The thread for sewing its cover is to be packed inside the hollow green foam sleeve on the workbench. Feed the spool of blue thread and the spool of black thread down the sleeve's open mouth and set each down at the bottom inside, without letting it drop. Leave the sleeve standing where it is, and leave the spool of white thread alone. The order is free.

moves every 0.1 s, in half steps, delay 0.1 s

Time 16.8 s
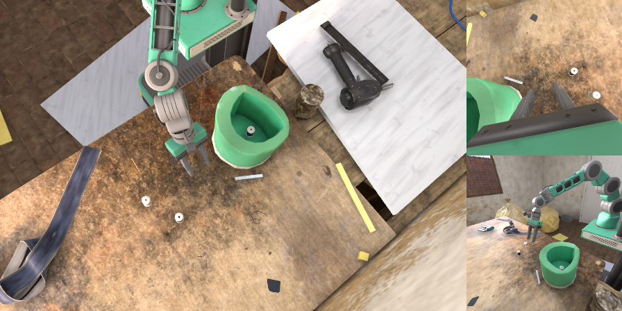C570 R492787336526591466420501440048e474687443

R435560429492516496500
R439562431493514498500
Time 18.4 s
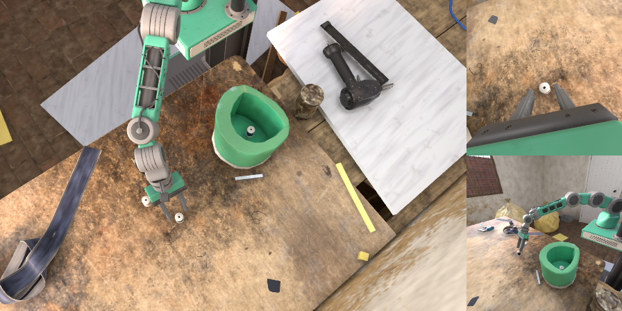C570 R481818310524589460414500449048e468728424

R511536481498500501476
R506522488
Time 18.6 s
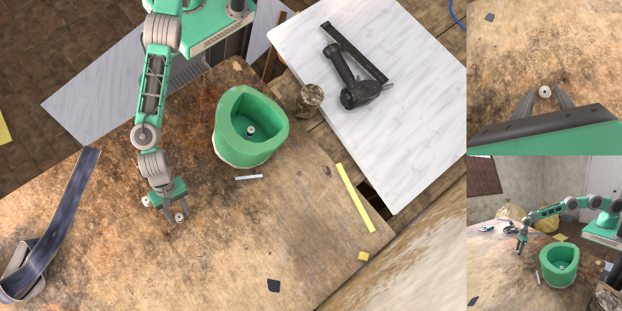C570 R482822308524589460414500449048e469735423

R502510493
hold
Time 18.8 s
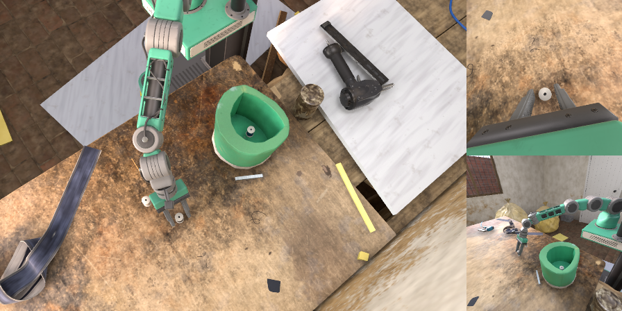C570 R482823307523588460414499449047e469737422

hold
hold
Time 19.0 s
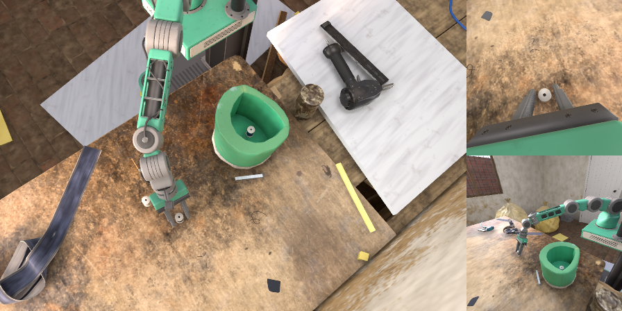C570 R482823307523588460414499449029e469737422

hold
hold
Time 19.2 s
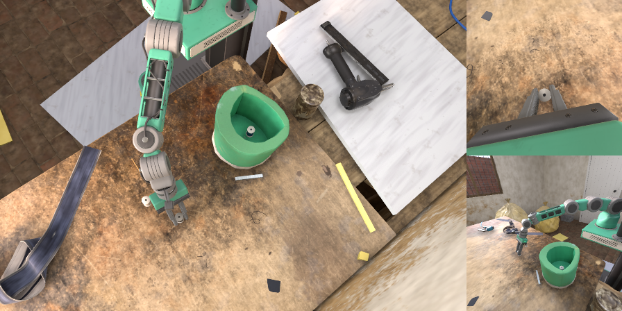C570 R482823307523588460414499449027e469737422

hold
R502476503502500499495
R506450508
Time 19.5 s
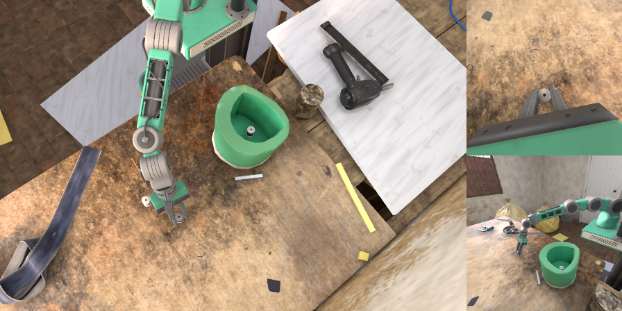C570 R482822307524588460414500449027e469736423

R519426521
R534418537500498500500
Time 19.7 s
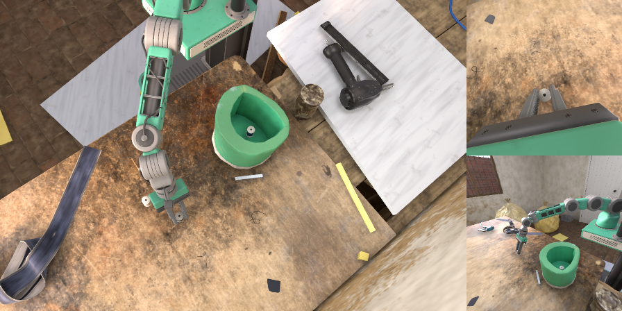C570 R484815309524588460414500449027e470726424

R546416550501496502500
R549420558504492502504
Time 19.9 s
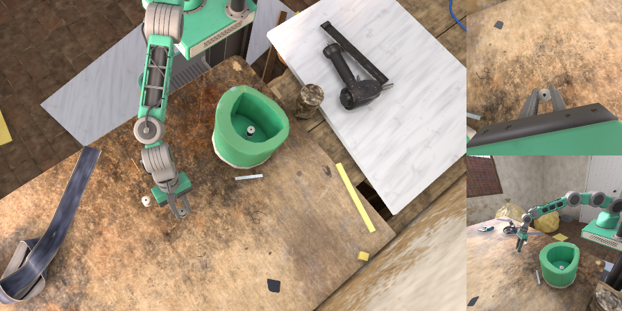C570 R487808312524588459414500448027e472713427

R554422560507490502500
R556422560507488502500
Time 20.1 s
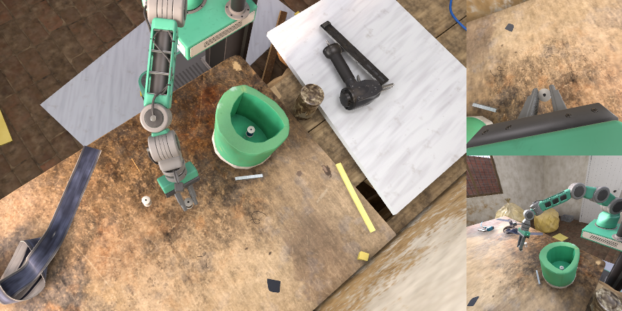C570 R493799318525589461416500446027e475703432

R559426563505488504500
R560430565505488504500
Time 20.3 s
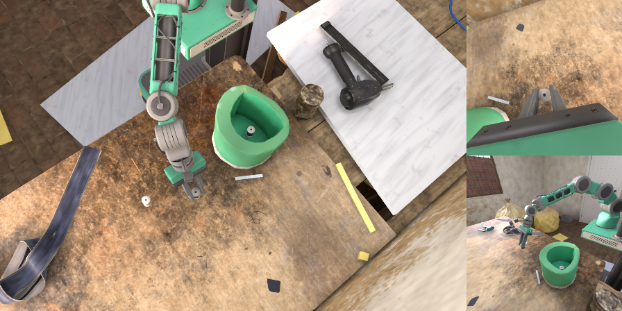C570 R499791324525590463418500442027e478695437

R562438568508488504500
R566444570507488502500
